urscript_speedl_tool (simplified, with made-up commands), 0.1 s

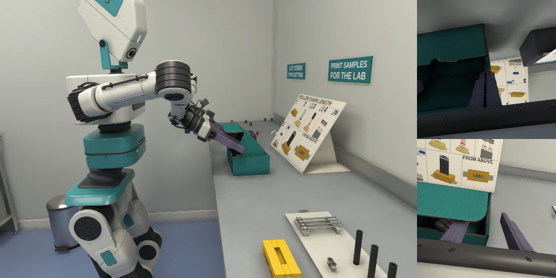R 105 274 950, 86 52 3, 3 0 -100, 66. L 103 275 1144, 86 52 3, -3 0 100, 2. Base. Camera 389, -1 24 97, 100 4 0

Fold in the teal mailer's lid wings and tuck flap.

right: speedl(in_tool([-0.001, 0.037, -0.107, -0.18, -0.04, 0.02]), a=5)
right: rq_move(123)
left: speedl(in_tool([0.000, 0.000, 0.000, 0.00, 0.00, 0.00]), a=5)
left: rq_move(250)
set_base([0.000, 0.000, 0.00])
